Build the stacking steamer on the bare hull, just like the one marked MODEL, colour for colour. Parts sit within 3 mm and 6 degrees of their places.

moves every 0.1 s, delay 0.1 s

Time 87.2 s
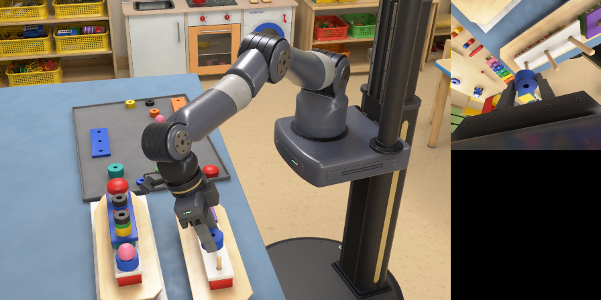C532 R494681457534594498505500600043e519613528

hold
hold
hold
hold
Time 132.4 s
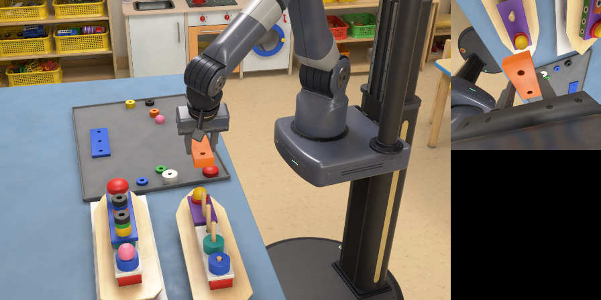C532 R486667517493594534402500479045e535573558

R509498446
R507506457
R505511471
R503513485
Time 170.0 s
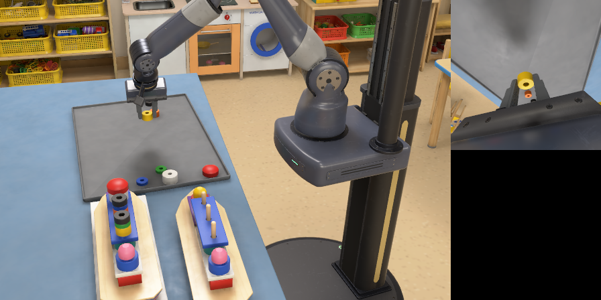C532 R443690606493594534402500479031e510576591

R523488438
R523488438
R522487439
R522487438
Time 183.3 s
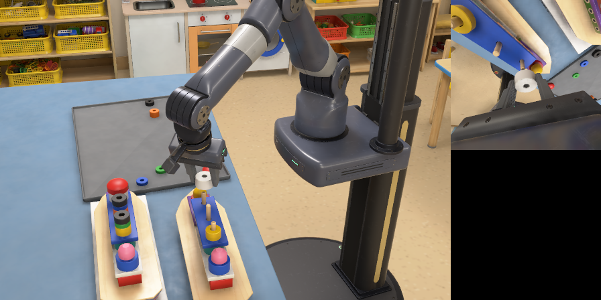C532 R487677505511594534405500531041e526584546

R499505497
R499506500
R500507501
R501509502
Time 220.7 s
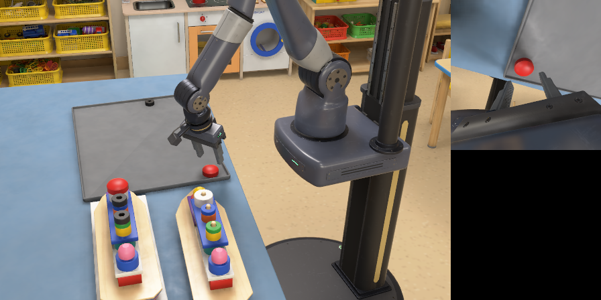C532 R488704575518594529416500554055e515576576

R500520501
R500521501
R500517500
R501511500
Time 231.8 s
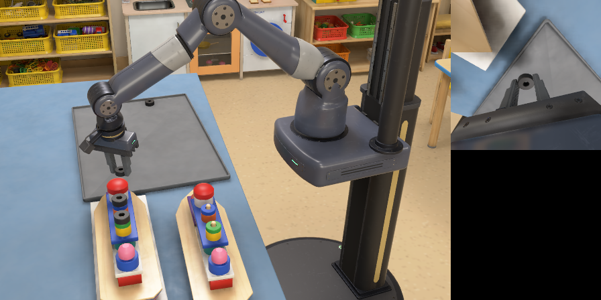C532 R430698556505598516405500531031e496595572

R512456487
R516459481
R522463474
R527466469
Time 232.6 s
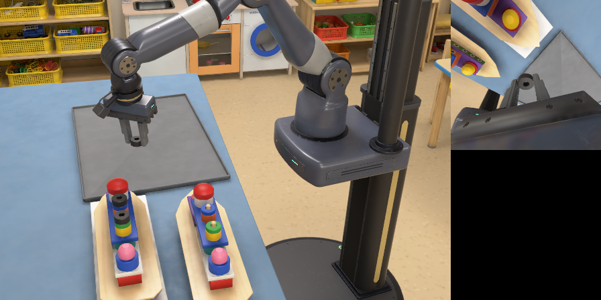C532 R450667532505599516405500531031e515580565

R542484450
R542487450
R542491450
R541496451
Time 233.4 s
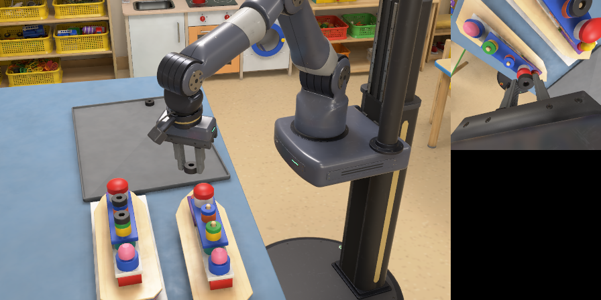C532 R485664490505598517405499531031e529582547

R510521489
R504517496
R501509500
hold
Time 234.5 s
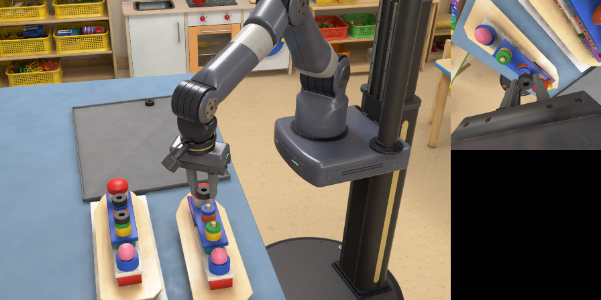C532 R488671487505598516405500531031e529585544

hold
R503502503
R505506504
R505510505
R504512504
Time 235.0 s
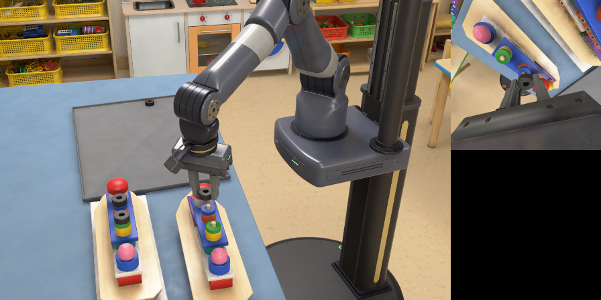C532 R489674488505599516405500531031e529584544

R503511503
R501508501
R500506501
R500506501
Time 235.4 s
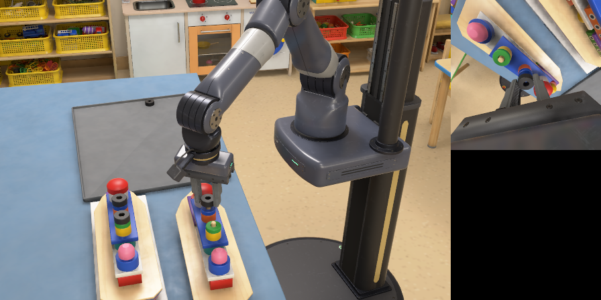C532 R490678488505598517405500531031e529585543

R501506502
R501505501
R500503501
hold
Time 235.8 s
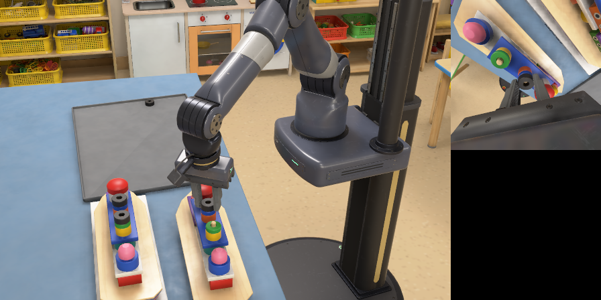C532 R490681488505598517405500531031e528586543

hold
R500499501500500500510
R500499501500500500508
hold
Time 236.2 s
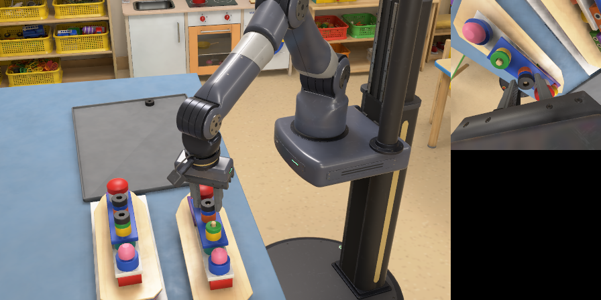C532 R489681488505598517405500531039e528586543

hold
R501498501
R501490502
R500481503
R498475510
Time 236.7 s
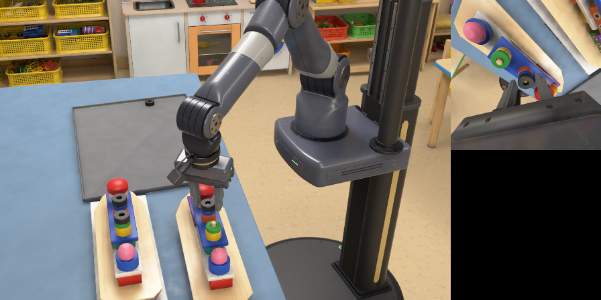C532 R489677489505598516405500531039e529585544

R495474519
R492478531500499500500
R489485542
R486492553500498500500
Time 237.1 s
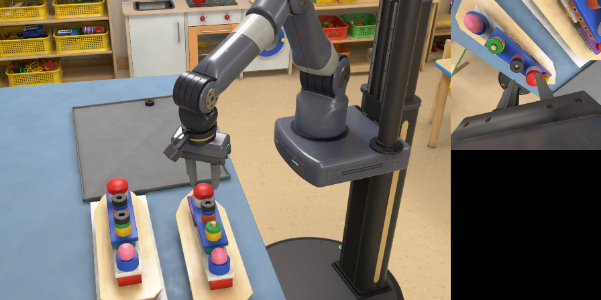C532 R486668501505599516405500530039e530577553

R483498559500498500500
R482502563500498500500
R483505563500498500500
R483508563501498500500
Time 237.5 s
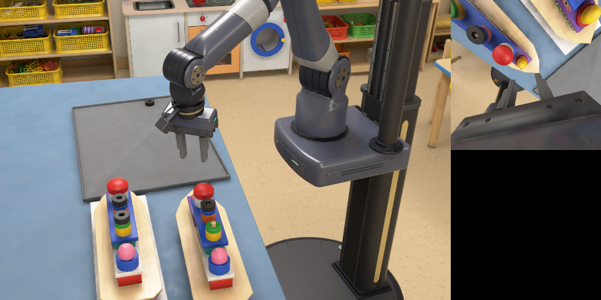C532 R478669527505599516404500527039e530570567

R483509563501497500506
R483509562
R482509563500497501500
R482510562501497501500
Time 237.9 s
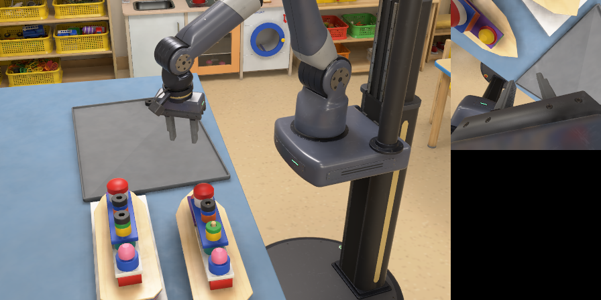C532 R470673554504599516403500523045e529567579

R483510562501497500500
R483510562501497500500
R483509562500497500500
R482510563500497500500
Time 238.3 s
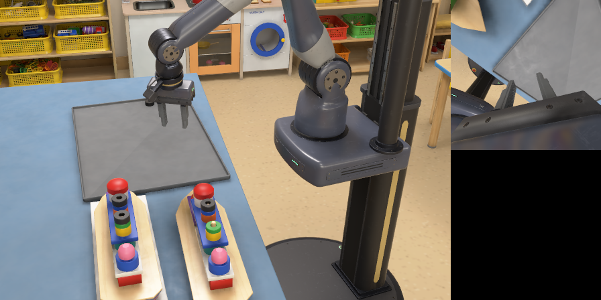C532 R464677577504599516402500519045e525567588

R481510563501497501500
R482510562501497501500
R482509563501497501500
R482510562501498500500
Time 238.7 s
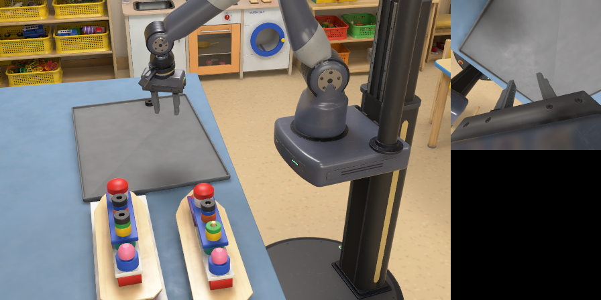C532 R456681604503599516401500515045e518570598

R482510562501498500500
R482510562501497500500
R481509563501497501500
R481510563501497501500
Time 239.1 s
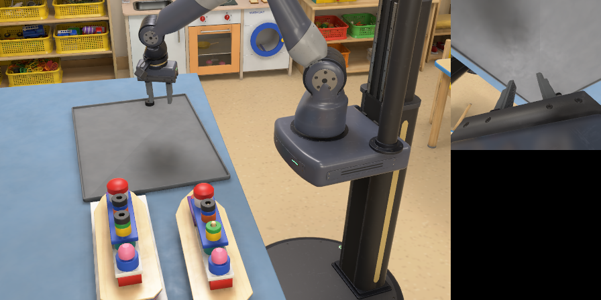C532 R447686635502599517401500511045e510576610

R482510562
R482510561500498500500
R482512560500498500500
R482515559501498501500
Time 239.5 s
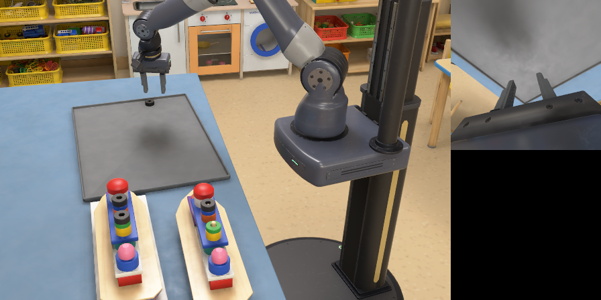C532 R439691662502599516400500507045e503587624

R484518555
R487521546501499500500
R490522532500499500500
R494520519
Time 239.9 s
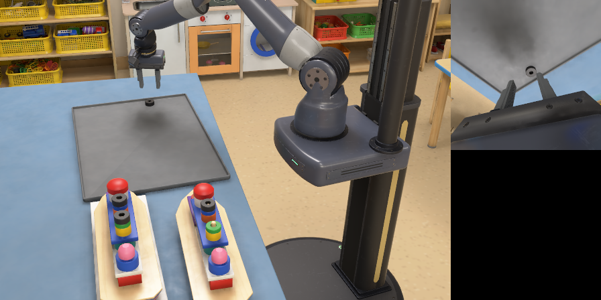C532 R433699680502599517400501506045e496601636

R497515508
R499507502
R500502500
hold
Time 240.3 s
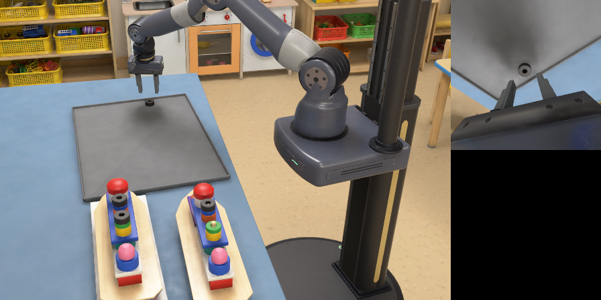C532 R432705684501599517400500505045e495605638

hold
hold
hold
R501499498
R501499497
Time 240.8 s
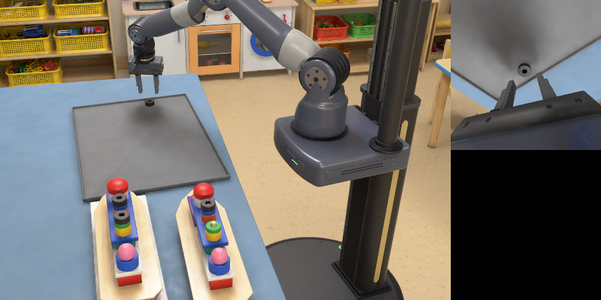C532 R432705684501599517400500505045e495604638

hold
hold
hold
R501506500
R501514500
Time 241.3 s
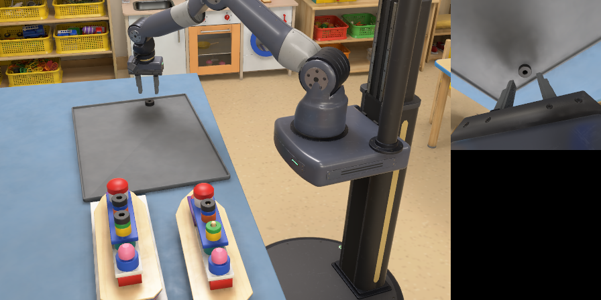C532 R432706683501599517400500505045e495605637

R501520500
R501520500
R501517500
R501511500
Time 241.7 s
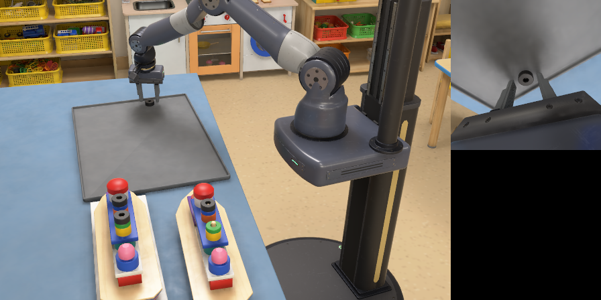C532 R432714683501599517400500505045e493609639

hold
hold
hold
R500499499500500500475
hold
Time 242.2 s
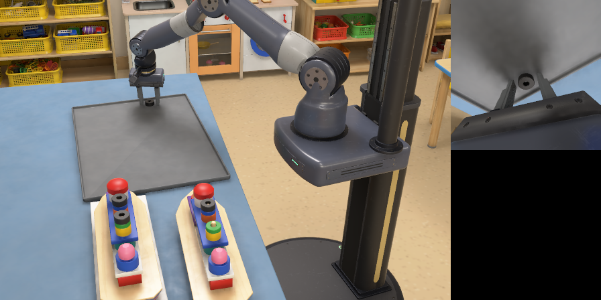C532 R432715683501599517400500505042e492610639

hold
R501499500
hold
hold
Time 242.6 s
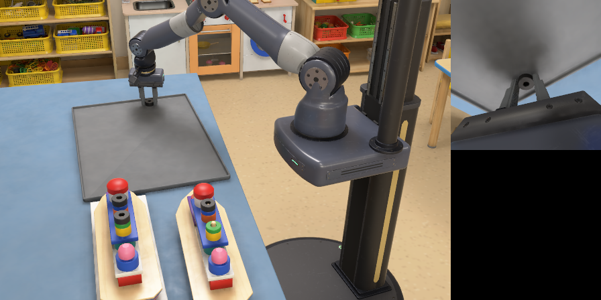C532 R432715683501599517400500505031e492610639

R501495499
R501486499
R504478490
R508474476
R512474460
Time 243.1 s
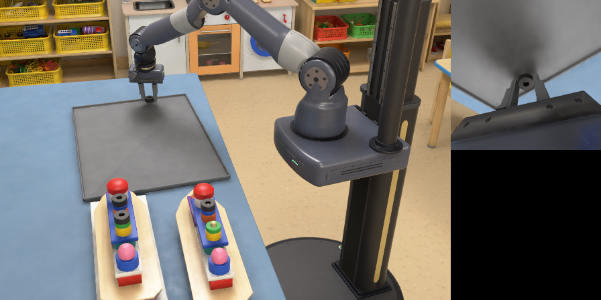C532 R433709680501599517400500505031e495603635

R516477446
R518482440
R519485438
R519486437
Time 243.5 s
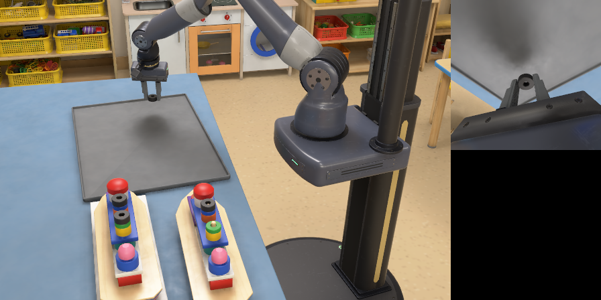C532 R440700657501598517400500505031e501587621

R519486437499500500500
R519486438
R518486436
R518486437
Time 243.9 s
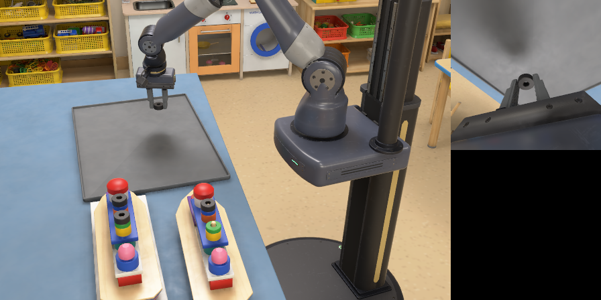C532 R449693627500599517400500505031e509577607

R519486437
R519486437
R518487437
R518487438
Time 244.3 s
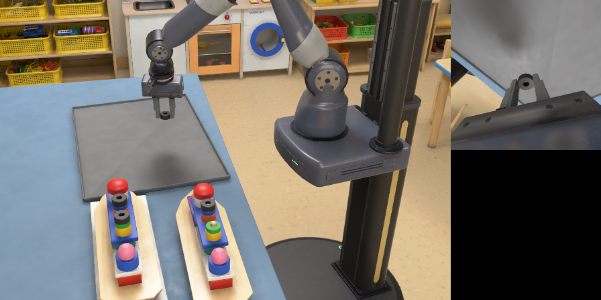C532 R456688603500598517400499505031e518571594

R518486438
R518486437
R518487437
R518487437
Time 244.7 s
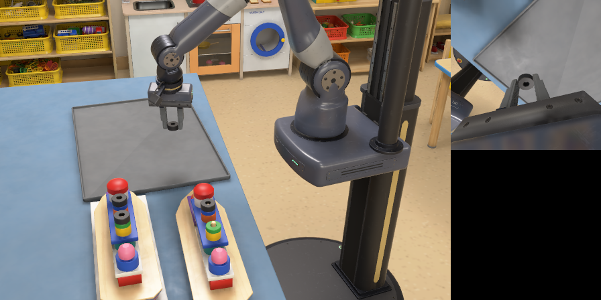C532 R466682573501598517400500505031e525568584

R518486437
R517486437
R518486437
R518486437
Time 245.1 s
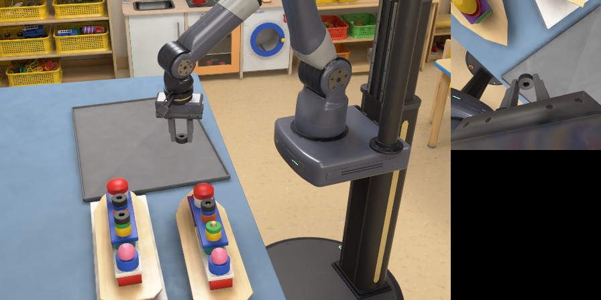C532 R474676545501598518400500505031e530568574

R518486437
R518486437
R518486437
R518487438
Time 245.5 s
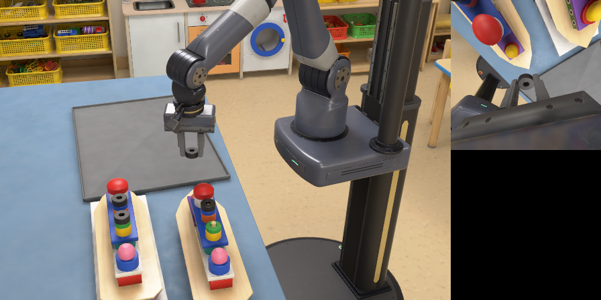C532 R482670518501598518400500505031e532571562

R519487438
R518489439
R518493440
R516499445
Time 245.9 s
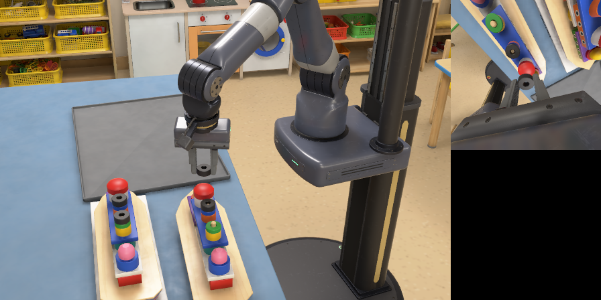C532 R489666494501598518400500505031e533580548

R514505455
R510511469
R505513485
R501510495
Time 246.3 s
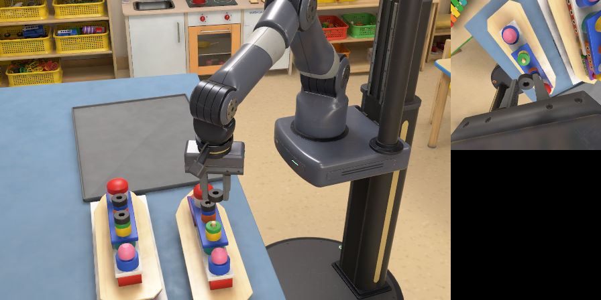C532 R494669476501598518400500505031e532588538

hold
hold
R501499502
hold
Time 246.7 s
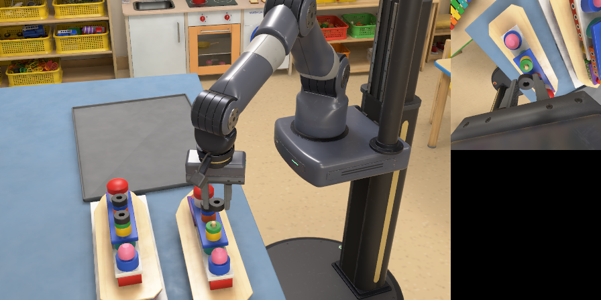C532 R495671476501598517400500505031e532589537

R499501500
R497504497
R496509496
R496512497499500500500
R498512498
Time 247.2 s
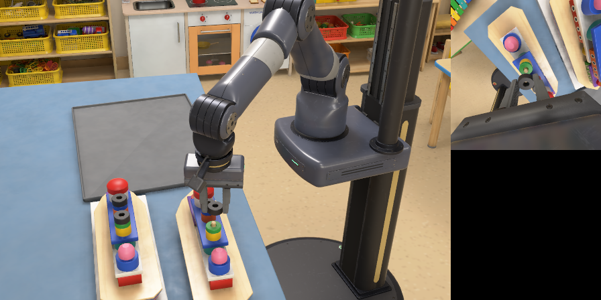C532 R493675474501599517400500505031e531592535

R499509500
R501507501
R501506501
R500506501
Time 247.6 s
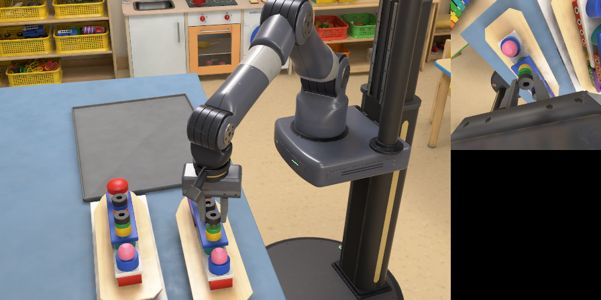C532 R493678474501599517400500505031e530593535

R500506501
R500504501
R501501501
hold
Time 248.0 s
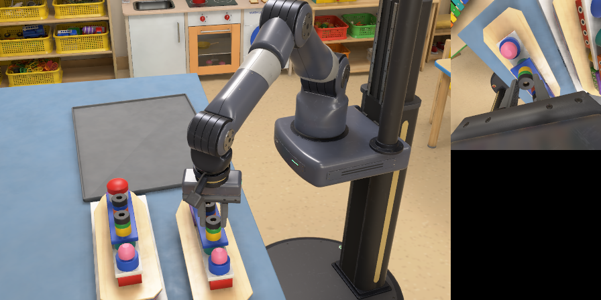C532 R493681473501599517400500505031e530594534

hold
R501500501500500500510
R501500501500500500509
R500499501
hold
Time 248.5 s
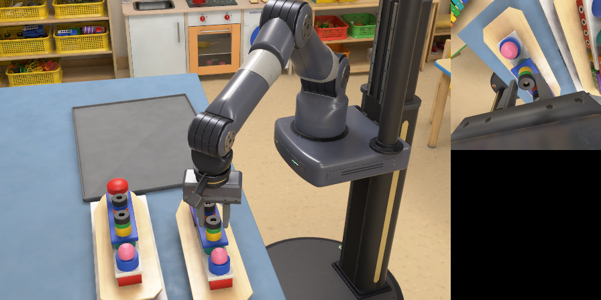C532 R493681473501599517400500505040e530594534

R500493502
R501484502
R501472501500500500540
R500462499500500500540
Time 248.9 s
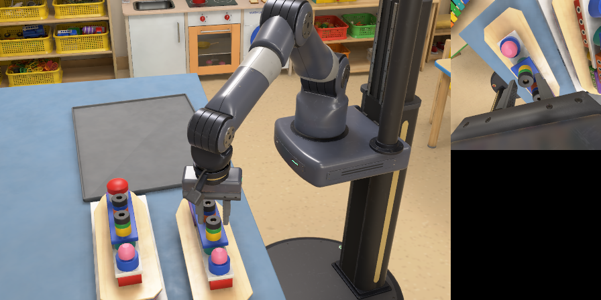C532 R493676474501599517400500505040e531592535

R500457498500500500540
R501457497500500500540
R501465497500500500540
R500475497500500500540
